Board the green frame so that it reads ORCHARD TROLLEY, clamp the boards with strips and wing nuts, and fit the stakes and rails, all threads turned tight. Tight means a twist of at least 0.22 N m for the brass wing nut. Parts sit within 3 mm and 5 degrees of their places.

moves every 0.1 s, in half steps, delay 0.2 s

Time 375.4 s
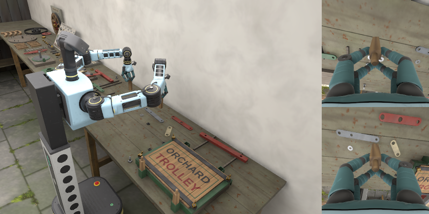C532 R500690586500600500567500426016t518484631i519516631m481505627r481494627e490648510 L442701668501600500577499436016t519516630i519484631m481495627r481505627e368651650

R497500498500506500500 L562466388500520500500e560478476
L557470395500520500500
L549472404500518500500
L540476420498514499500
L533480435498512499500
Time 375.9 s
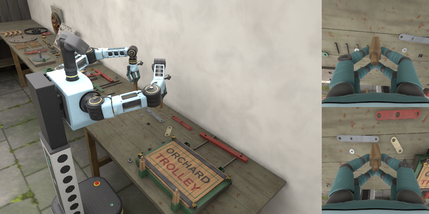C532 R500690586500600500561499421016t518484631i519516631m481505627r481494627e490648511 L455693646500600501567501426016t519516630i519484631m481495627r481505627e380647645

R498498499 L523486454
L515492471
L507496485500502500500
L502498491
hold
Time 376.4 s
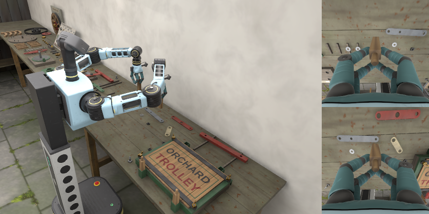C532 R500690585500600500561500421016t518484631i519516631m481505627r481494627e490648510 L461690635500600500562500422016t519516630i519484631m481495627r481505627e385646642

hold
hold
B500498500
B499494500
B497487500
B496479500
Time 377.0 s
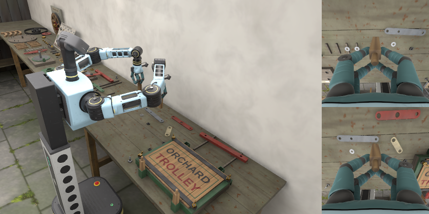C532 R500690585500600500561499421016t518484631i519516631m481505627r481494627e490648510 L461690634500600500562500421016t519516630i519484631m481495627r481505627e386646641

L501496493 B495472499
B493466499
B492460499
B491454500
B490448499
